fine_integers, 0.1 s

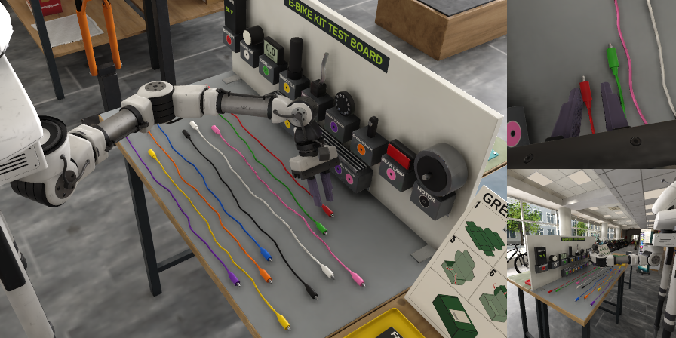R 820 -204 49, -2 -50 -86, -100 2 1, 24. Base. Camera 141 -952 1036, 40 63 -67, 84 -54 0
81991,-20447,4881,19019,-19357,5063,2414,0,0,0

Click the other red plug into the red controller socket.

82297,-20523,4481,19037,-19345,5071,2414,0,-4,0
